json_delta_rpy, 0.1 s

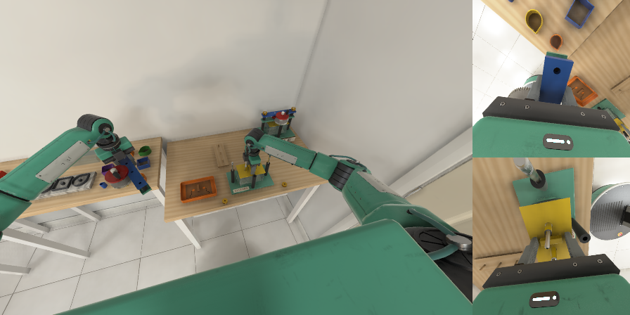R 619 -217 914, 0 1 -100, -100 -2 0, 56. L 655 333 1054, 1 0 -100, 52 -86 0, 36. Base. Camera 134 -18 1586, 64 -16 -75, -24 -97 0

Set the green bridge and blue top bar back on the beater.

{"right": {"position": {"x": 0.4, "y": -0.4, "z": 3.9}}, "left": {"grip": 0.23}}
